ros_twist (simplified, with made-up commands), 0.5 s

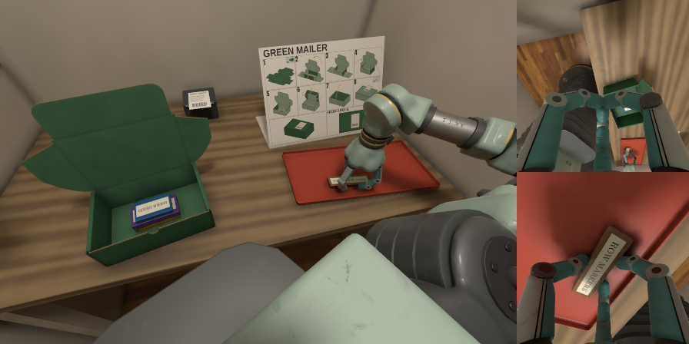R 248 -490 818, 0 0 -100, -86 52 0, 42, tips 0 -31 147, 24 16 146, -24 16 146. L 492 254 1117, 0 0 -100, 100 -5 0, 0, tips 0 8 133, 7 -4 133, -6 -4 133. Base. Head -36 49. Camera 87 -47 1304, 53 -39 -75, -59 -81 0

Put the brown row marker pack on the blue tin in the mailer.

right_twist: {linear: {x: 0.001, y: 0.000, z: 0.104}, angular: {x: 0.00, y: 0.00, z: 0.00}}
right_gripper: {position: 0.023}
right_thumb: {thumb_x: 0.000, thumb_y: 0.004, thumb_z: -0.001}
right_index: {index_x: -0.002, index_y: -0.007, index_z: -0.002}
right_middle: {middle_x: -0.001, middle_y: -0.005, middle_z: 0.001}
left_twist: {linear: {x: 0.000, y: -0.001, z: 0.000}, angular: {x: 0.00, y: 0.00, z: 0.00}}
left_gripper: {position: 0.000}
left_thumb: {thumb_x: 0.000, thumb_y: 0.000, thumb_z: 0.000}
left_index: {index_x: 0.000, index_y: 0.000, index_z: 0.000}
left_middle: {middle_x: 0.000, middle_y: 0.000, middle_z: 0.000}
cmd_vel: {linear: {x: 0.000, y: 0.000}, angular: {z: 0.000}}
head: {pan: 0.00, tilt: 0.00}
